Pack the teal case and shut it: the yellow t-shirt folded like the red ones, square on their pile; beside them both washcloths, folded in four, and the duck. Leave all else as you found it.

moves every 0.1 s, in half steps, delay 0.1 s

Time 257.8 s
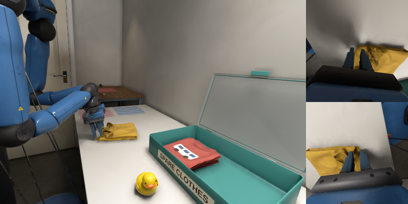C513 R432590427517598504405518474021e398551350 L423590457517598505595482525020e335548449

hold
hold
hold
hold
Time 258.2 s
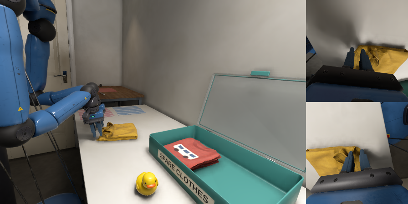C513 R431590427517598504405517474021e398551350 L423590457517598505595483525020e335548449

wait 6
R496488499500502500530 L496488499500500500530
R493474497 L493476497
R493462497 L492462499498500499500
R494456498 L494456500
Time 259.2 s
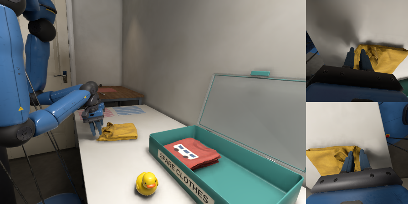C513 R431588426517598504405518475021e398551350 L423588457517598505595483525020e335548449

R500460500 L500460500
R507468503 L506468500500500500500
R518474503499500497500 L516474504501500498500
R529476503 L527476509
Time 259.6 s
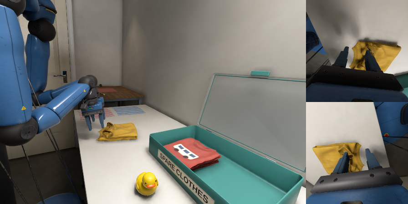C513 R431579426517598505405518475051e399551353 L422579457517598504595482526050e337549449

R543480505501500498500 L538480513501500498500
R553482506 L549482518
R562488508501500498500 L558486521501500498500
R567492510 L563490521
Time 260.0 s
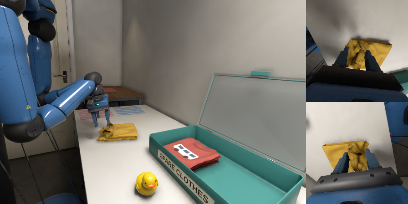C513 R439575427518598505405519475051e401550357 L430575460519598505595481525050e347550449

R557494508499500497500 L552496516501500498500
R541496506 L538498513
R520498504501500498500 L519498507
hold
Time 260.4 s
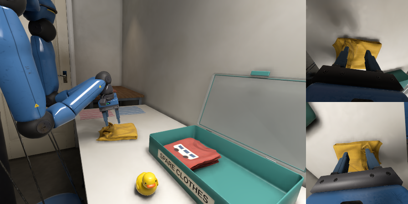C513 R452573429519598504405520475051e405550363 L442573464520598505595480525050e359550451

hold
hold
hold
hold
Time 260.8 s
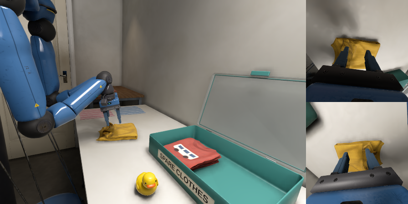C513 R452573429520598505405520475051e405550363 L442573464520598505594479525050e359550451

hold
L498500499
hold
hold
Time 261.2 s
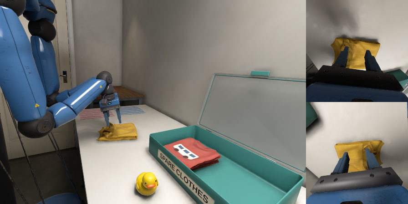C513 R452573429520598505405520475051e405550363 L442573464520598505595479525050e359550451

hold
R511502504499500502490 L513502501499500502490
R525504508499500504500 L529504503499500504500
R540508514499502508500 L545506505497502507500
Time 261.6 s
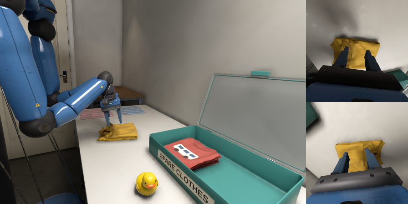C513 R454574430519598504405519475051e406549364 L444574464519598505595480525050e360550451

R551512518498502510500 L557510508498502510500
R556512521497502512500 L563512510497502512500
R557512519497502514500 L563514508497502512500
R552514516497500514500 L557514508497500512500
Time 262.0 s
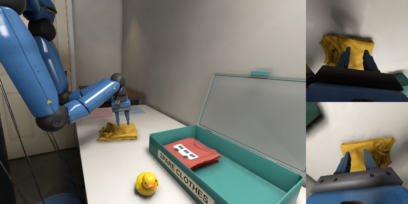C513 R465576434510599502404511476041e413547371 L457576466511599502596489524040e375548453

R543514515497500514500 L549512507497500514500
R532514511497502514500 L536512506497502514500
R525514508498502514500 L528514505497502514500
R519514506498500516500 L522514505496500516500
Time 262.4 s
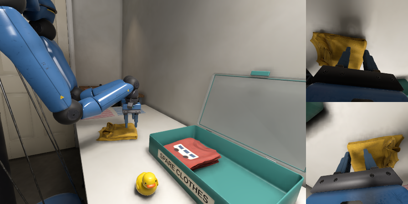C513 R474580436499600500403499477041e422543379 L467579467500600500597500524040e389544455

R518514503495500517500 L517514505494500519500
R516514504494500519500 L516516504496500520500
R514514503496500520500 L514516503496500520500
R510514502497500518500 L510514502495500517500
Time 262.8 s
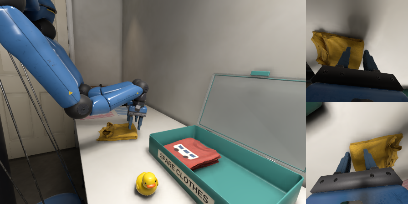C513 R478583437485599496404484477041e430539383 L471583468485599497596515523040e400538457

R506512500497500514500 L507512503496500516500
R502508501498500510500 L504510501497500512500
R498506499499500508500 L500506500499500508500
R500502500499500504500
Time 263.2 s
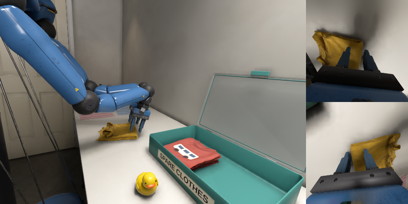C513 R479586438474597494406474477041e436535386 L472586468474596494594526523040e408533459

R500500500
hold
hold
R500502500499500502500 L500502500499500502500
R500506500499500504500 L499506502499500504500
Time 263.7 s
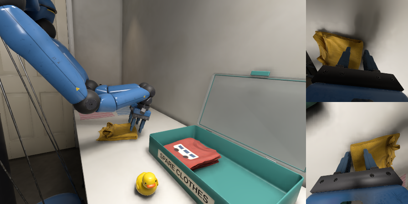C513 R479586438474596494406473477041e436535387 L472586468474596494594527523040e409532459

R500508500499500508500 L499510502497500507500
R499510502498500510500 L497510501496500509500
R501512503496500509500 L497510501496500509500
R500512500496500509500 L497512501498500510500
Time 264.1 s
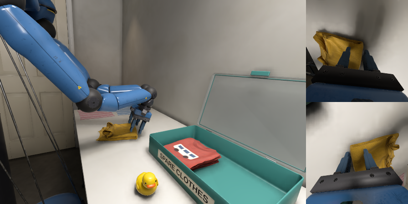C513 R479588438468595492408467478041e439533388 L472588469469595492592532522040e411530460

R500512500498500510500 L497512501498500510500
R497512501498500510500 L496512499498500510500
R497510501498500510500 L498512499499500508500
R498510499499500508500 L496510499497500507500
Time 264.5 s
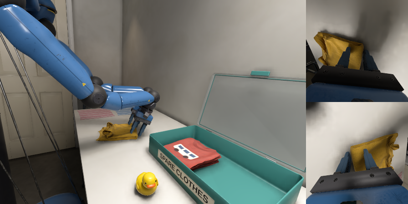C513 R479591438461592490411460478041e442529391 L471591469461592490589540522040e416526461

R496508499498500506500 L496508499497500507500
R496506499498500506500 L498506499498500506500
hold
L498500499
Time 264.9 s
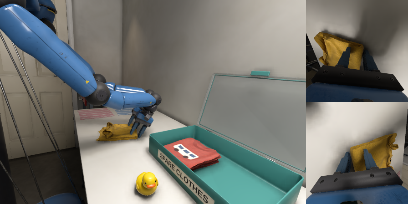C513 R478593438456589489413455479041e445527392 L471593469456589489587545521040e419523462

hold
hold
hold
hold
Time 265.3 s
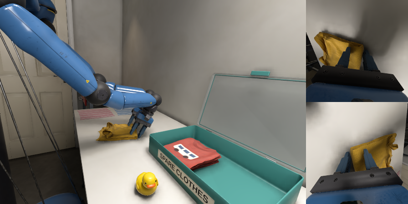C513 R478593438456589489413454479041e445526392 L470593469456589489587545521040e419523462

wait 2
R498502499 L500500500
R498504499 L500502500
R500504500
hold
R500504500 L500500500
